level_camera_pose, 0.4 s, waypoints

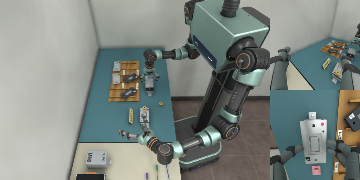R 63 1038 997, 0 100 0, -100 0 3, 54, tips 0 -36 135, 12 35 136, -12 35 136. L -50 870 532, -62 18 76, 78 0 63, 126, tips 0 75 145, 12 -74 147, -12 -74 147. Base. Camera 1095, -3 75 66, 100 4 0
R516759499500600500400500503054t500500500i500500500m500500500 L488717383438518576578500563126t500500500i500500500m500500500 B500500500

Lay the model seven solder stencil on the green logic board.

R516763499500600500400500502050t500502499i500498500m500498500 L487718383
